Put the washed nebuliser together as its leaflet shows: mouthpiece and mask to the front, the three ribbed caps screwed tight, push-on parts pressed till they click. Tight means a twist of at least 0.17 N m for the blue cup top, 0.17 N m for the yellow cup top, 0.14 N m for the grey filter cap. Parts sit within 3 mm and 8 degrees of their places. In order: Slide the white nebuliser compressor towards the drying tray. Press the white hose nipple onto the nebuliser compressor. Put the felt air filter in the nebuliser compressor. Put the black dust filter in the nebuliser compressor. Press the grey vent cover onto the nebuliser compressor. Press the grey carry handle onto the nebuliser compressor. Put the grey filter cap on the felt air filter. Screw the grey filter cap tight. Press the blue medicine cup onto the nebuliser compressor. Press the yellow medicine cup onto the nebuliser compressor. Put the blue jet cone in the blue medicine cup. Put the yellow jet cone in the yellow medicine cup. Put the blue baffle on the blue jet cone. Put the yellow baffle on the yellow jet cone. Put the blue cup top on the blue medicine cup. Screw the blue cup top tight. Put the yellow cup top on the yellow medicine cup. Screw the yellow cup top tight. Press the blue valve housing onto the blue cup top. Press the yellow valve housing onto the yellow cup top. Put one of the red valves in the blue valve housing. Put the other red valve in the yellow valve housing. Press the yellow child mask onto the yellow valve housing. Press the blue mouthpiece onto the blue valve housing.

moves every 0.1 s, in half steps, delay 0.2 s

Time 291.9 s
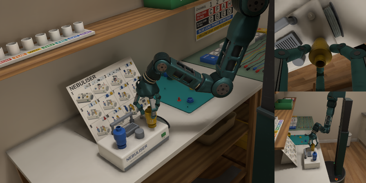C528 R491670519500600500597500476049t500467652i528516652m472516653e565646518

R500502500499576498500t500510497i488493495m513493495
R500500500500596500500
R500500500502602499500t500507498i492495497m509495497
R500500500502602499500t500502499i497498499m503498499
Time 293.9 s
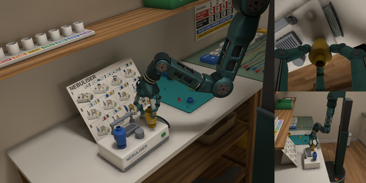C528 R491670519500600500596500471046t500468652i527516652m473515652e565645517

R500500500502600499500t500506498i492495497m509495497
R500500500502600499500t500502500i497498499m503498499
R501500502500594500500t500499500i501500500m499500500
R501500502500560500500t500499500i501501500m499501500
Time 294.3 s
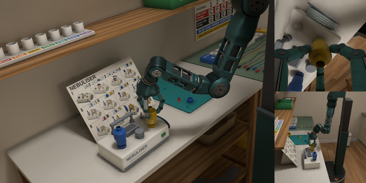C528 R491670519500600500563500422046t500469652i527516652m473515652e560643514

Rt500498500i502501500m499501500
Rt500497500i502501500m499501500
Rt500497500i503502500m497501500
hold
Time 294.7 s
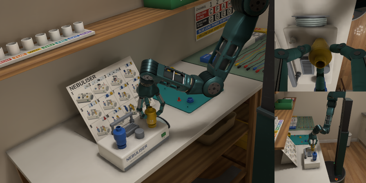C528 R491670519500600500522500403050t500467652i529517652m471517653e554641512

R499500498500488500500m498501500
R499500498500452500500t500499500
R502500499500418500500
R503500501500402500500
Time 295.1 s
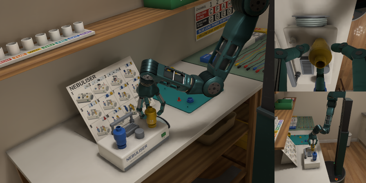C528 R491670519500600500526500403056t500464652i532518652m469518653e554641512

R501498502498400501500t500503500i497498500m504498500
R501498502498400501500t500504500i496498500m505497500
R498500501501412502500t500504500i496498500
R498502501501450502500t500504500i496498500m505497500
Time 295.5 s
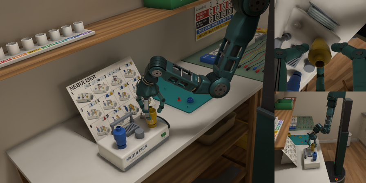C528 R491670519501600500584499447053t500465652i531518652m470517653e564645516

R500500500498482501500t500499500i496498500m501500500
Rt500502499i496498499m504497498
R501500502500512500500t500506498i492495497m509495496
R500500500500550500500t500510497i487493495m514492495
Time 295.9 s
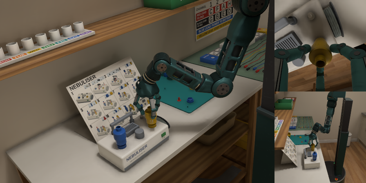C528 R491670519500600500597500476048t500467652i528516653m473516653e565646518

R500500500500584500500
R500500500500598500500
R500500500502600499500t500506498i492496497m508495497
R500500500502600499500t500501500i498499500m502499500
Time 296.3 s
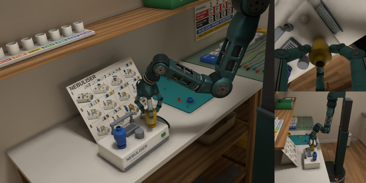C528 R491670519500600499585500447045t500468652i527515652m474515652e563645516

R500500500500588500500t500499500i501500500m499500500
R501498502500552500500t500498500i501501500m499501500
R501500502500506500500t500498500i502501500m498501500
R500500500500454500500t500498500i502501500
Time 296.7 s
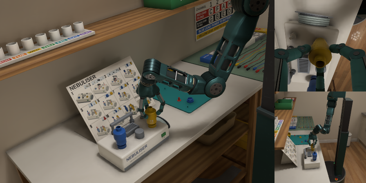C528 R491670519500600500525500403048t500467652i528516652m472516653e554641512

R500500500500416500500i502501500m498501500
R501500502500400500500i502501500m497502500
R501500502500400500500t500503500i496498500m504497499
R500500500500400500500t500504500
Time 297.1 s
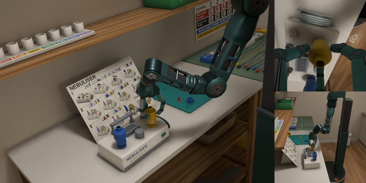C528 R491670519500600500552500415052t500465652i530517652m471517653e558643513

R500498500501412502500t500504500m505497500
R500500500501448502500t500500501i499499500m501500500
Rt500504499i494497498m505497498
Rt500507498i489494496m510494496
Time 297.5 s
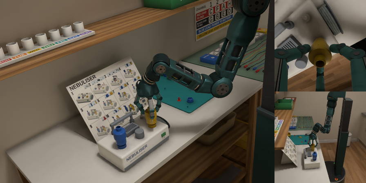C528 R491670519500600500595500469048t500467652i528516653m473516653e565645517

R500500500498512501500t500510497i486492495m513493495
R500500500499548498500t500509497
R500500500499582498500i488493495
R500500500500598500500
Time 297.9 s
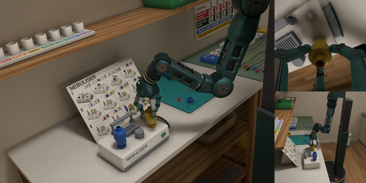C528 R491670519500600500596500473046t500468652i527516652m474515652e566646517

R500498500500602500500t500506498i492495497m508496497
R500498500500602500500t500501500i498499500m502499500
R501498502502588499500t500499500i501500500m499500500
R501498502502552499500t500499500i501501500m499501500
